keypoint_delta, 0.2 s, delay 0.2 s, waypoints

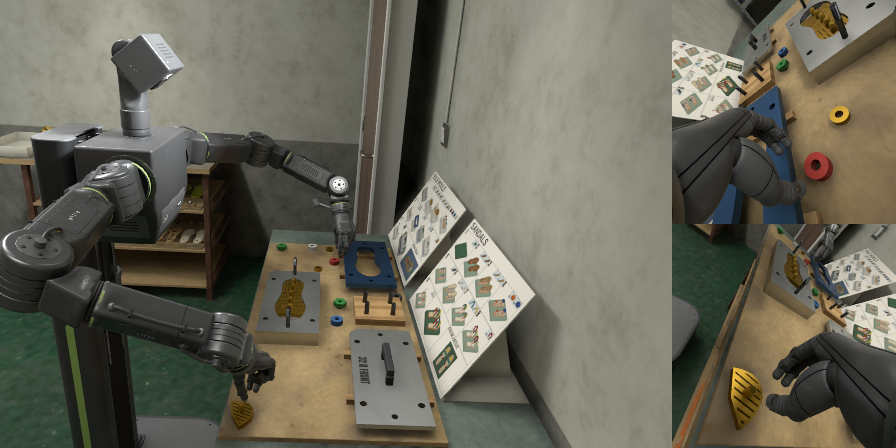R -127 639 757, 0 100 -1, 37 1 93, 16, tips 13 25 104, 20 54 106, 6 54 106, -8 34 55, -18 33 50. L 51 650 1463, 0 100 0, -28 0 96, 38, tips 12 -14 104, 20 -65 105, 5 -65 105, -8 -34 55, -18 -33 50. Base. Camera 714, 2 36 93, 100 -6 0

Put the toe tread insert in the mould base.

R499504496499500494500501503t500500500i500501500m500500500r500500500l501500500 L500500502501501494499501503t500500500i500500500m500501500r500500500l500499499 B500499500
